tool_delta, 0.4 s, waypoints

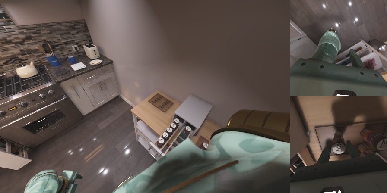R 501 684 231, 0 100 -2, 81 -1 -59, 51. L -336 642 16, 0 100 1, 6 -1 100, 71. Base. Head -31 45. Camera 1660, 0 70 71, 100 0 0

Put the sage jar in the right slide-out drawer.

R500500504500500500500 L500500501500500499500 B500500500 E501500
